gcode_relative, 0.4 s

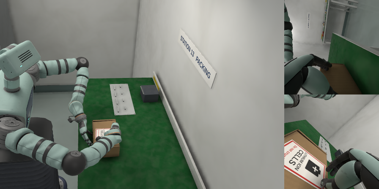R 540 -35 104, 10 36 -93, 25 89 38, 16, tips 13 25 105, 18 53 105, 4 53 105. L 405 -31 58, 56 -23 -80, 8 97 -22, 81, tips 13 10 103, 18 -88 105, 4 -89 106. Base. Camera 399 -1019 1123, 21 78 -59, 98 -19 11

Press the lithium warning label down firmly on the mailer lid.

T1 G91 G1 X-4.2 Y-0.1 Z-4.4 A0.0 B0.0 C0.0 S15.8
T2 G91 G1 X-0.6 Y0.1 Z-0.2
T2 M100 (middle) 0.0 -1.1 -0.8
